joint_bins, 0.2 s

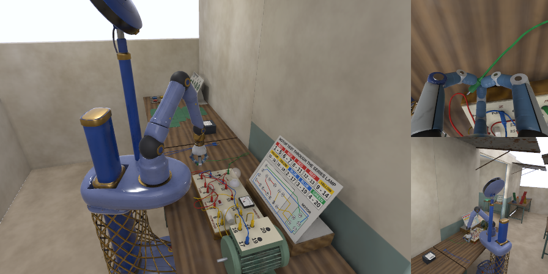R joints -62 38 -6 126 13 17 68, 252 306 58, -1 0 -100, 92 -39 -1, 7, tips 0 -14 131, 7 7 129, -6 8 130. Torso joints 586. Base. Camera 338 -886 909, -4 88 -48, 100 4 1

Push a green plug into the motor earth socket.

123 124 123 126 126 135 131 0 128 128 128 128 128 128 128 128 128 128 128 128 128
